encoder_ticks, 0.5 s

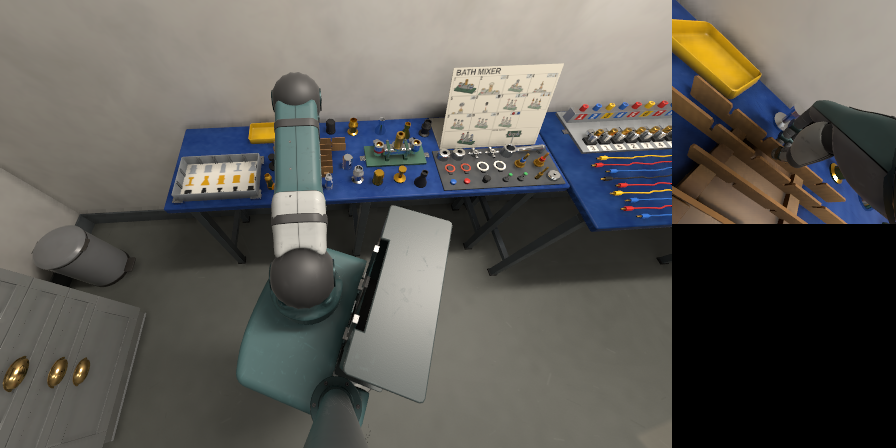R joints 67 66 75 1 0, 338 -631 46, 0 0 -100, 39 -92 0, 0, tips 15 41 124, 21 55 126, 4 56 126. Torso joints 703. Base. Head -71 62. Camera -39 112 856, 15 -44 -88, -95 -33 0
2816,2803,2904,2063,2044,0,15,41,124,21,55,126,4,56,126,703,0,0,2048,1240,2754

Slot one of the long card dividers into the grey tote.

2817,2766,2926,2079,2043,0,14,41,124,22,50,125,4,55,123,703,0,0,2048,1242,2754
